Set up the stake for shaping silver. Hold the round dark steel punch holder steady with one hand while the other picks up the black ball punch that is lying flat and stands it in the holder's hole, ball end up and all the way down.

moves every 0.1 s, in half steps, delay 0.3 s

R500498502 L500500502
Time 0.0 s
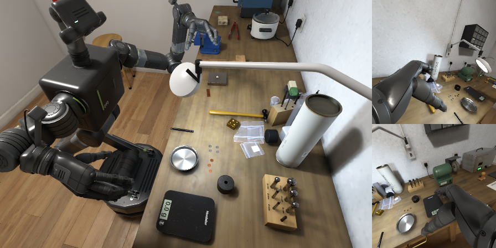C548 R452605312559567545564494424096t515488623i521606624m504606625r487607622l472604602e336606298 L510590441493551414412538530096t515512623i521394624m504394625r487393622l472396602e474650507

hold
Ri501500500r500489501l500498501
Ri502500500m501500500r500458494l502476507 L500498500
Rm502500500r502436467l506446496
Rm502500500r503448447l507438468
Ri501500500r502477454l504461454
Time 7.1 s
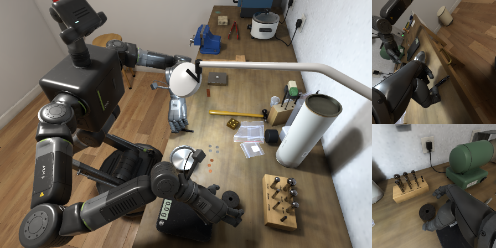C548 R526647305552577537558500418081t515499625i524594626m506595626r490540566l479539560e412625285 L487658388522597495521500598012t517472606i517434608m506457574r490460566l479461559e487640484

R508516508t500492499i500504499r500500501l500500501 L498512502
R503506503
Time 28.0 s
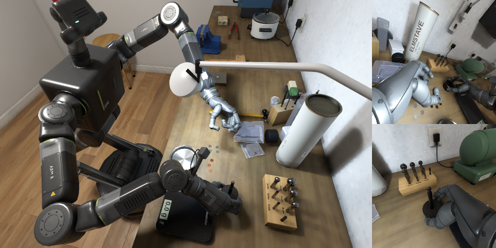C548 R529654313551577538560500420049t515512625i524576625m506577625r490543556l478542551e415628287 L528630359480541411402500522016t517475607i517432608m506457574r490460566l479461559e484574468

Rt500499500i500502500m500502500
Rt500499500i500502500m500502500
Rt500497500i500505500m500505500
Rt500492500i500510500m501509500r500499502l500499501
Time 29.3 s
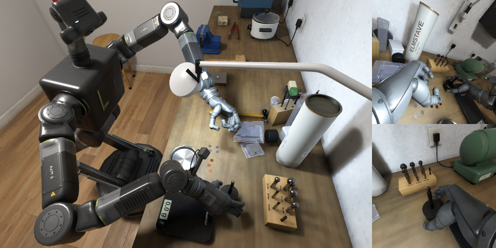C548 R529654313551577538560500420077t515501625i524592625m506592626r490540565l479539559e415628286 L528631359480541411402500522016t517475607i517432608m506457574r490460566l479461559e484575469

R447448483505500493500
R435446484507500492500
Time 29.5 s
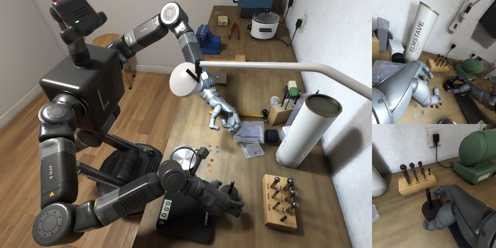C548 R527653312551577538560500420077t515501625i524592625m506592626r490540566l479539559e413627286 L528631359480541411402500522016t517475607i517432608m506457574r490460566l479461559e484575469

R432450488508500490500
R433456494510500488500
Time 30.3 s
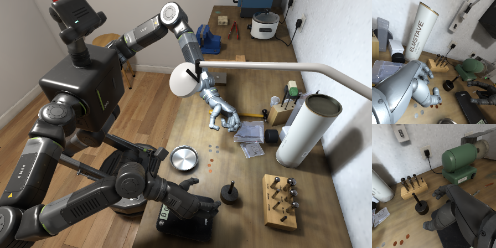C548 R506637307561566545559500420077t515501625i524592625m506592626r490540566l479539559e388617280 L528630359480541411402500522016t517475607i517432608m506457574r490460566l479461559e484575469

hold
hold
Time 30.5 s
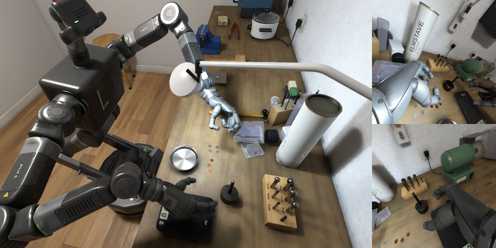C548 R506636307561565545560500420077t515501625i524592625m506592626r490540566l479539559e388617280 L528630359480541411402500522016t517475607i517432608m506457574r490460566l479461559e484575469

hold
hold
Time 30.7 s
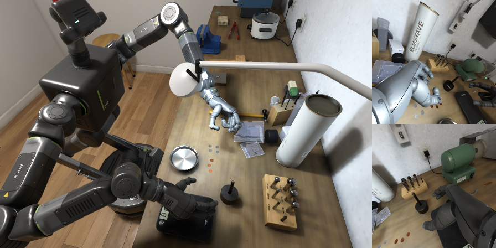C548 R506636307561565545560500420077t515501625i524592625m506592626r490540566l479539559e388617280 L528631359480541411402500522016t517475607i517432608m506457574r490460566l479461559e484575469

hold
hold
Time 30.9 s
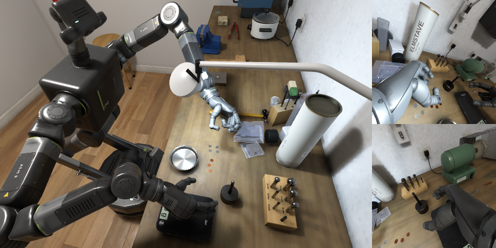C548 R506636307561565545560500420077t515501625i524592625m506592626r490540566l479539559e388617280 L528630359480541411402500522016t517475607i517432608m506457574r490460566l479461559e484575469

hold
hold
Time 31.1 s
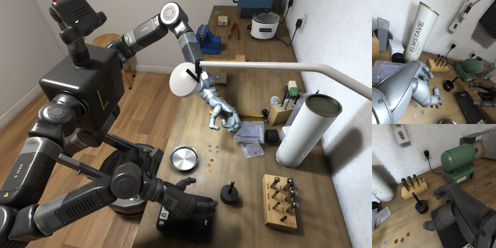C548 R506636307561565545560500420077t515501625i524592625m506592626r490540566l479539559e388617280 L528630359480541411402500522016t517475607i517432608m506457574r490460566l479461559e484575469

hold
hold
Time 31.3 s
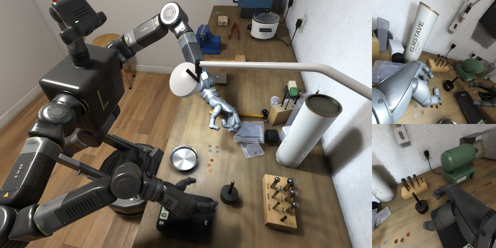C548 R506636307561565545560500420077t515501625i524592625m506592626r490540566l479539559e388617280 L528630359480541411402500522016t517475607i517432608m506457574r490460566l479461559e484575469

done
